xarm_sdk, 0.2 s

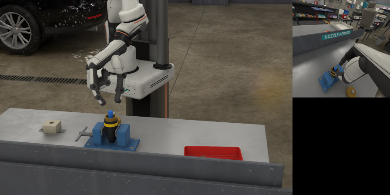R 581 319 1007, 24 31 -92, 80 -60 1, 14, tips 22 41 176, 22 92 178, 9 62 93, -14 58 83, -31 57 75. Base. Camera 1589 1075 1521, -79 -48 -38, -52 86 -2
arm.set_servo_cartesian([581.3, 319.1, 1007.1, 179.4, -22.9, 53.5])
arm.set_gripper_position(90)
arm.move_thumb(22.0, 41.2, 176.3)
arm.move_index(22.4, 91.9, 178.1)
arm.move_middle(8.9, 62.1, 92.7)
arm.move_ring(-14.4, 58.5, 83.4)
arm.move_little(-31.0, 57.5, 75.4)
base.move(0.0, 0.0, 0.0)

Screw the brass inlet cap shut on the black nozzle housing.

arm.set_servo_cartesian([565.7, 309.9, 1010.5, 178.4, -17.4, 60.3])
arm.set_gripper_position(239)
arm.move_thumb(21.0, 23.2, 176.3)
arm.move_index(21.4, 109.9, 178.1)
arm.move_middle(8.9, 63.1, 99.7)
arm.move_ring(-14.4, 57.5, 87.4)
arm.move_little(-30.0, 55.7, 81.1)
base.move(0.2, -0.1, 0.0)
